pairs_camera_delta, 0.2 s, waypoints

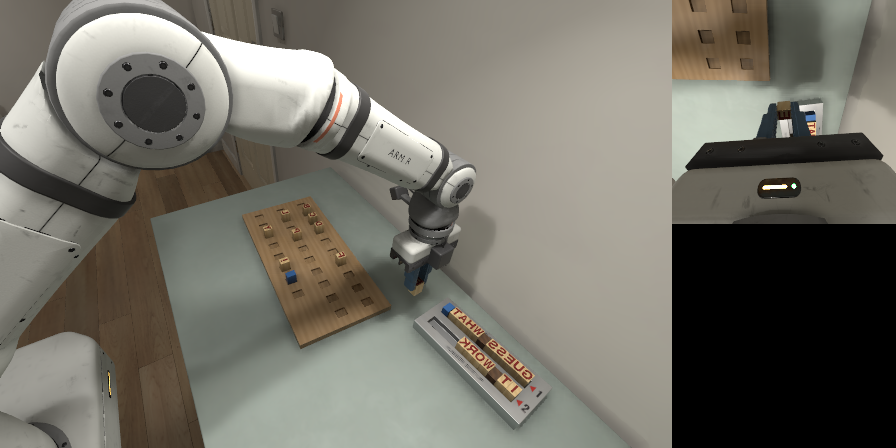R 148 103 614, -1 76 65, 84 -35 41, 19. Base. Camera 1417, 1 -76 -65

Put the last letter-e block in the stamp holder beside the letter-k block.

position x=+40 y=+25 z=-26 rotation rx=+0.0 ry=+0.4 rz=+0.7 grip=-10 | base forward=-1 left=+0 turn_left=+0.0
